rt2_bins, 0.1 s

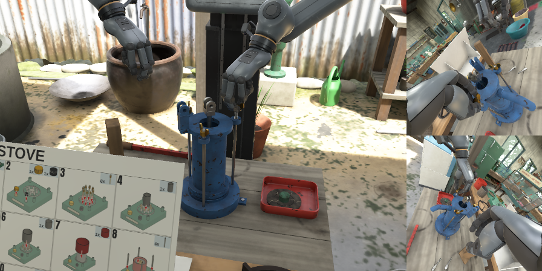R 467 -185 340, -1 1 -100, 59 81 0, 23, tips 17 27 124, 25 67 125, 6 67 124, -13 41 66. L 478 65 279, 2 1 -100, -80 60 -1, 8, tips 17 -36 123, 25 -61 124, 6 -59 124, -14 -43 57. Base. Camera 1312 126 685, -85 -15 -51, -17 98 0

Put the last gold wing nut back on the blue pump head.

0 128 128 128 128 128 128 194 128 128 128 128 128 128 128 128 128 128 128 128 128 128 126 128 128 128 255 128 128 128 128 128 128 128 128 128 128 128 128 128 128 128
